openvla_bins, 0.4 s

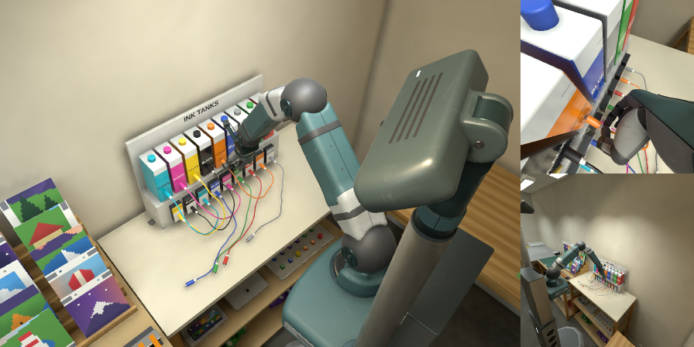R -110 -16 1438, -68 53 50, 60 1 80, 0, tips 17 37 106, 19 52 108, 7 44 70. Base. Camera 1197, 1 -68 -74

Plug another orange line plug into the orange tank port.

125 124 127 128 128 128 0 129 134 124 128 124 124 128 128 125 128 128 128
